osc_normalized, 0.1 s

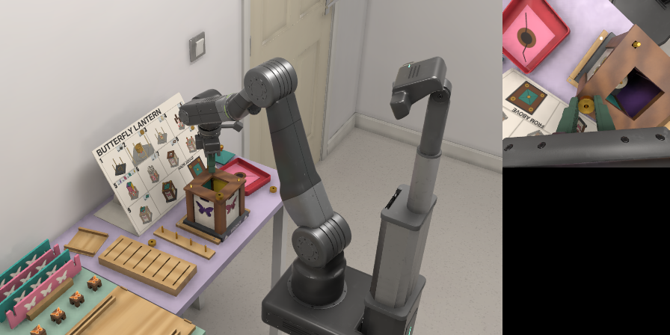R 523 -167 162, 0 0 -100, -67 75 0, 22. Base. Camera -444 1200 1378, 42 -69 -59, -85 -52 1

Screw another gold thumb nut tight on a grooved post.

[0.000, 0.000, 0.000, 0.000, 0.000, 0.000, 0.25, 0.000, 0.000, 0.000]
